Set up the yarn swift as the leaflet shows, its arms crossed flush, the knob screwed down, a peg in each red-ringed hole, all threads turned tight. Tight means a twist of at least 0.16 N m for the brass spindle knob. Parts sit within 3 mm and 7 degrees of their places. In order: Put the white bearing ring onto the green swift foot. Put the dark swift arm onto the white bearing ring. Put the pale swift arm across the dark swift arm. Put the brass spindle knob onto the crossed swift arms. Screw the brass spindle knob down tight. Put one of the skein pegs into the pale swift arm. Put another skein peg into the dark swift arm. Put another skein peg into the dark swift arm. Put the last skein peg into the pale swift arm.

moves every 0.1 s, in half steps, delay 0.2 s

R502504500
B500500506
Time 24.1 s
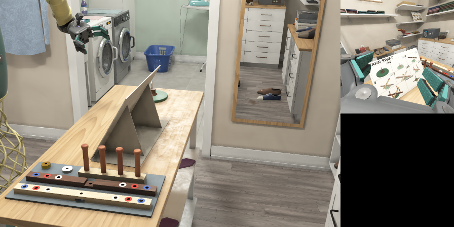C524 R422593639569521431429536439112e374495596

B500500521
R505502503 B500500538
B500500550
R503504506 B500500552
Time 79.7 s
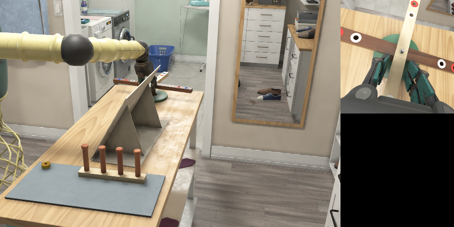C524 R473663704515590540594500465049e419587574

hold
R504478502
R500452498498496500500
R489440476496492500500
R476448449496488500500e492464440
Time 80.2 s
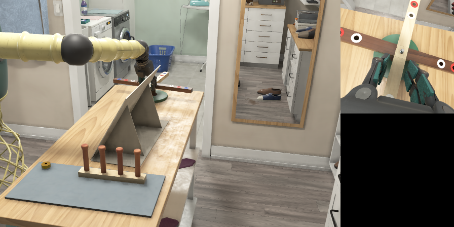C524 R473659704515590540594500466049e419583573

R468466423494484498500
R459488409492480500500
R455496405492480500500
R455500405492482500500
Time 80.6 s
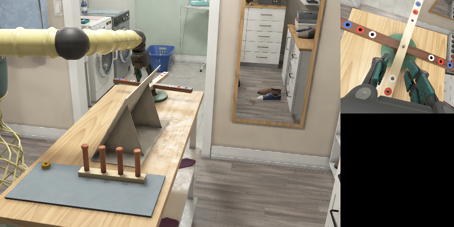C524 R466649691513592538597497475049e416577558

R455504403492482500500
R455504405492482500500e467492409
R457504405494482502500e463490411
R457506403492482502500e459486411
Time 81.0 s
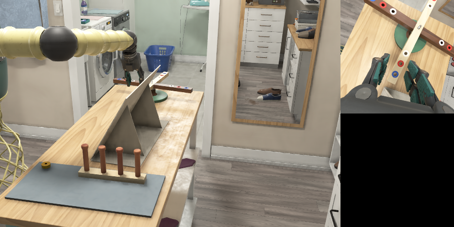C524 R456648670509593534599494489049e409574538

R455506403492482500500e455490411
R455510405492482500500
R455512407492482500500
R455512407492482500500
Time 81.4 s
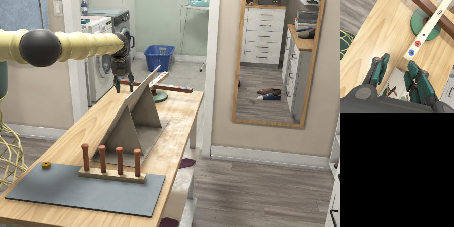C524 R445648649506595531600493502049e400573520

R455514405492482500500
R457514405492482500500e438500422
R457516405490482502500e436504424
R457518405492482502500
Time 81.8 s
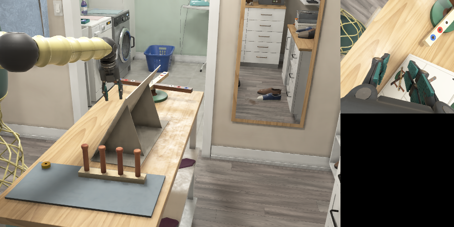C524 R436650631504596527599492514049e391572507

R457520405492482500500
R455518407492482500500
R455518407490482500500
R457516405490482500500e416508435
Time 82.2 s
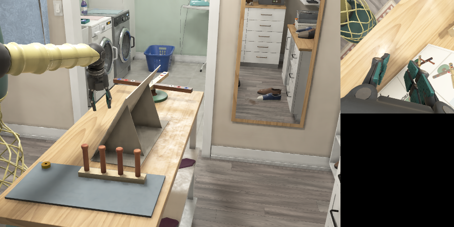C524 R426653610502597523596492528049e377573491

R457518405492480500500e406514431
R457518405492480500500e404512437
R455516403492484500500e398510441
R457514405492484500500e394514445
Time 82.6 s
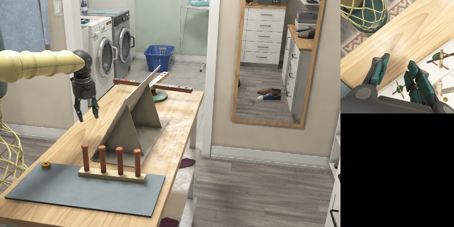C524 R414656586500599517590493543049e354575475

R457512407492484500500
R457510407490484500500
R455512405490482500500
R459512407492482500500
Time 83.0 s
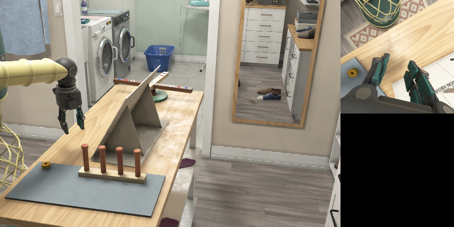C524 R404658565499599512584494554049e333578465

R459516409492482500500
R463522415490480498500
R470528433490480498500
R479532453490482500500
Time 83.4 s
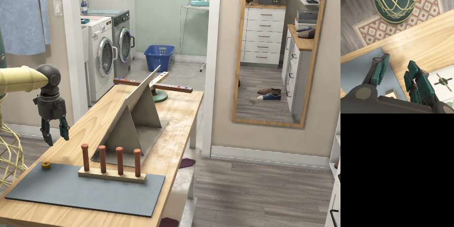C524 R395660547499600507577496564049e315582460

R491530474492486500500
R498524490494490500500
R498516498
R500512500498498500500
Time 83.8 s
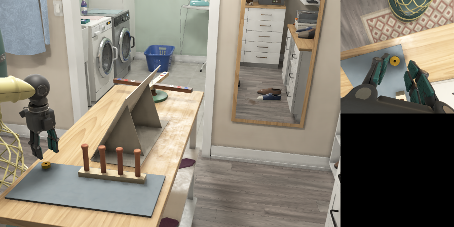C524 R390666536500600502567499574049e304585458

hold
hold
hold
R500526498
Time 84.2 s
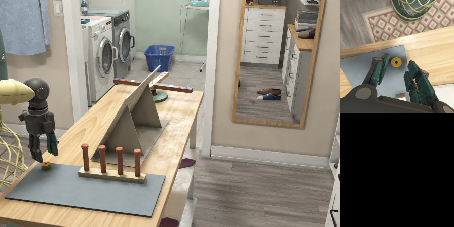C524 R390668536500600500565500576049e305585458

R498546496
R500548498
R500536500
R500520504
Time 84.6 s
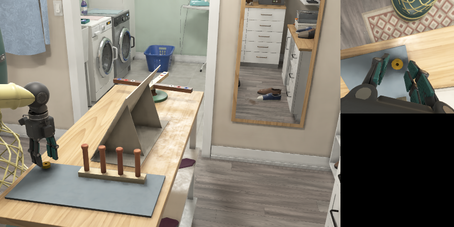C524 R389673535500600500565500576049e305585458

hold
R502502502
hold
R502502502500500500460
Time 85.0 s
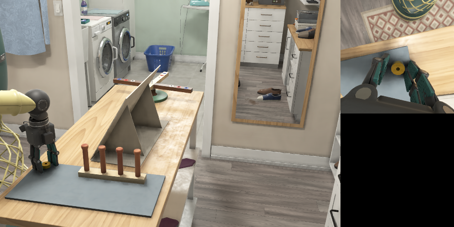C524 R389678535500600500565500576049e306586458

R502502504500500500460
R502502504500500502460
R502504504500500502472
hold
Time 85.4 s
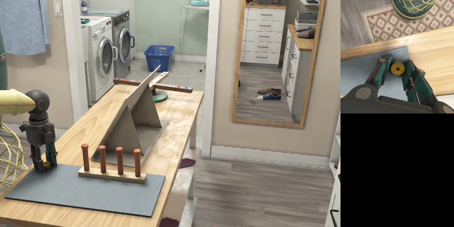C524 R389677535501600500565500576027e306586458

hold
R504486502500490500500
R506470506500482500500
R513468526500480500500
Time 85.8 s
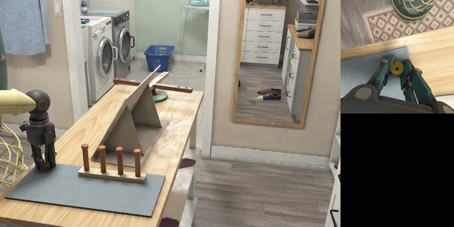C524 R389677535500600500565500576027e307586458

R524474551500480500500
R540482575498486500500
R547488592500490500500e597486523
R547488600500486500500
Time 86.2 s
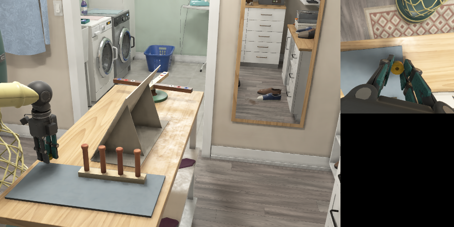C524 R393670542500600500552500585027e318582460

R545488599502478500500
R547486598502476500500
R547486598502478500500
R547488596500480500500e590486549
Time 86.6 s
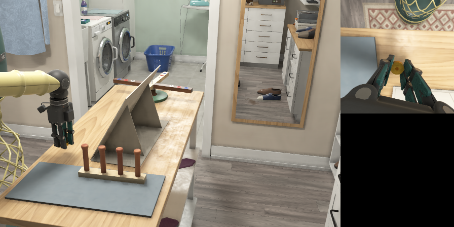C524 R403667563500600500541500591027e344578469

R547486598500482500500e590490557
R545486597500482500500e586488561
R547486598502482498500e580484565
R547486600502484500500e578486569
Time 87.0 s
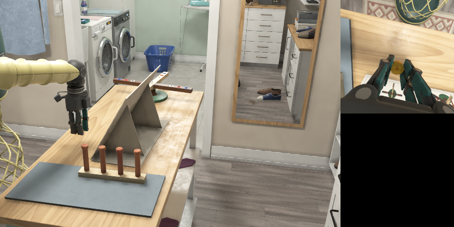C524 R412664582500600500529501596027e362576480

R547486598500484500500e574488570
R547488598500484498500e568488572
R547488598502482498500e564490576
R547488598502482500500e560492576
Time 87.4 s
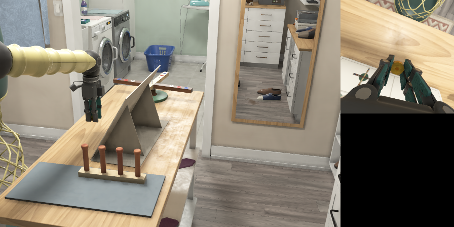C524 R424660605500600499514501599027e386573501

R549488596500484500500e557492580
R547492596500484500500
R549492598502484498500
R547492598502484498500
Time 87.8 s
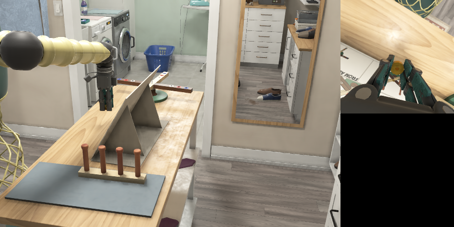C524 R434657626499600499501501600027e400572520

R547492598500484498500
R551492598500484498500e537502587
R551492598500484498500
R551494596500484500500
